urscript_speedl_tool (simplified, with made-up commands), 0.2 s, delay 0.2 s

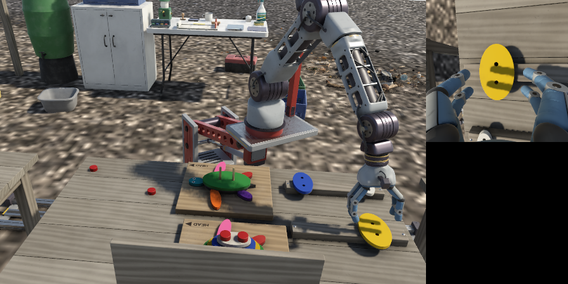R 463 669 788, 10 96 -25, -99 12 7, 94, tips 18 -55 147, 18 55 147, -18 54 147, -18 -55 146. Camera 752, 1 49 87, 100 -2 0

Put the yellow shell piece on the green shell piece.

speedl(in_tool([0.013, -0.007, 0.063, -0.21, -0.40, 0.00]), a=5)
rq_move(65)
set_thumb([0.000, 0.000, 0.000])
set_index([0.000, 0.000, 0.000])
set_middle([0.000, 0.000, 0.000])
set_ring([0.000, 0.000, 0.000])
